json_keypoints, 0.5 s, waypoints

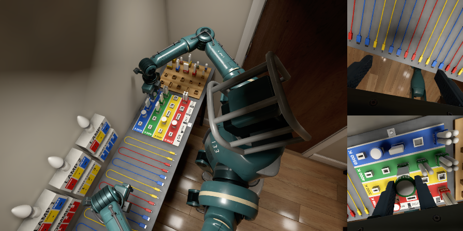R 465 -231 173, -1 0 -100, -11 -99 0, 33. L 394 314 233, 0 0 -100, 0 -100 0, 110. Base. Camera 169 322 1045, 16 -46 -87, -96 -27 -4
{"right": {"points": [466.4, -230.4, 293.0, 468.4, -204.2, 172.9, 462.5, -257.2, 173.1]}, "left": {"points": [394.1, 313.7, 353.3, 394.0, 248.8, 233.3, 394.0, 378.8, 233.4]}, "base": [0.0, 0.0, 0.000]}

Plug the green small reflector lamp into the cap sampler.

{"right": {"points": [460.5, -164.0, 222.1, 460.6, -153.7, 102.2, 458.4, -173.6, 102.1]}, "left": {"points": [394.1, 313.6, 353.7, 394.1, 248.6, 233.7, 394.1, 378.6, 233.7]}, "base": [-0.1, 0.1, 0.000]}
